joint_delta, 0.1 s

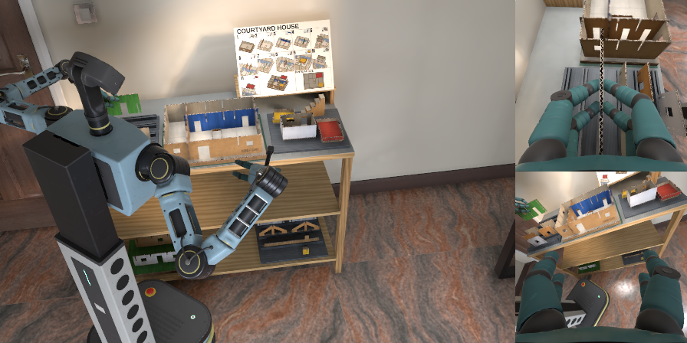R joints -44 37 81 127 -58 94 -116, 282 -395 271, 57 62 -54, 55 -78 -32, 112, tips 19 -66 131, 19 66 131, -19 66 131, -19 -66 131. L joints 85 108 -86 112 -56 60 -143, 419 401 203, 46 -50 -73, -74 -67 0, 0, tips 19 7 130, 19 -6 131, -19 -6 131, -19 8 130. Torso joints 675. Base. Camera -699 -1097 1307, 62 44 -65, 55 -83 -4

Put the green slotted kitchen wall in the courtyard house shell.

L488482564566401452722500t500474483i500537470m500537470r500465472 B500500500
